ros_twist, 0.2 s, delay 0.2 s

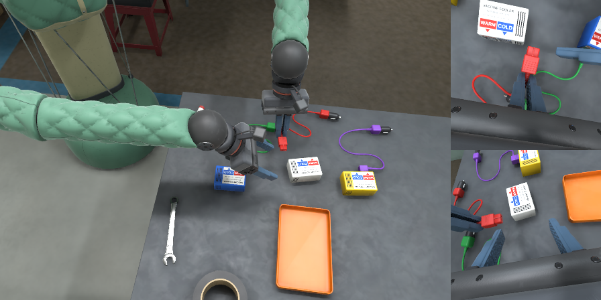R 995 257 80, 35 64 -69, 87 -49 -1, 75. L 931 341 65, 30 -16 -94, -48 -88 0, 5. Camera 1314 -66 831, -46 28 -85, 51 86 0

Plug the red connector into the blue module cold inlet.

right_twist: {linear: {x: -0.096, y: -0.206, z: -0.015}, angular: {x: -0.41, y: 0.23, z: -0.22}}
right_gripper: {position: 0.075}
left_twist: {linear: {x: -0.087, y: -0.202, z: -0.018}, angular: {x: 0.00, y: 0.05, z: -0.20}}
left_gripper: {position: 0.000}
